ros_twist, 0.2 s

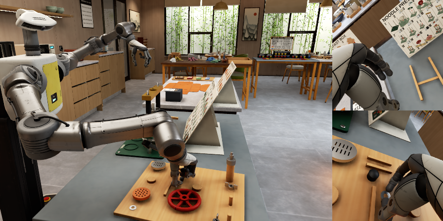R 649 -506 14, -7 5 -100, 70 71 -1, 4, tips 17 37 123, 19 67 124, 7 47 73, -11 44 66. L 553 302 333, 0 0 -100, -94 34 0, 49, tips 13 -18 134, 25 -83 136, 7 -84 135, -11 -43 71. Base. Camera 511 -1221 492, 12 95 -29, 99 -13 -1

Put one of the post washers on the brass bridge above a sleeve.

right_twist: {linear: {x: -0.001, y: 0.002, z: 0.031}, angular: {x: 0.00, y: 0.00, z: 0.00}}
right_gripper: {position: 0.000}
right_thumb: {thumb_x: 0.000, thumb_y: 0.000, thumb_z: 0.000}
right_index: {index_x: 0.000, index_y: 0.000, index_z: 0.000}
right_middle: {middle_x: 0.000, middle_y: 0.000, middle_z: 0.000}
right_ring: {ring_x: 0.000, ring_y: 0.000, ring_z: 0.000}
left_twist: {linear: {x: 0.000, y: 0.000, z: 0.000}, angular: {x: 0.00, y: 0.00, z: 0.00}}
left_gripper: {position: 0.048}
left_thumb: {thumb_x: 0.000, thumb_y: 0.000, thumb_z: 0.000}
left_index: {index_x: 0.000, index_y: 0.000, index_z: 0.000}
left_middle: {middle_x: 0.000, middle_y: 0.000, middle_z: 0.000}
left_ring: {ring_x: 0.000, ring_y: 0.000, ring_z: 0.000}
cmd_vel: {linear: {x: 0.000, y: 0.000}, angular: {z: 0.00}}
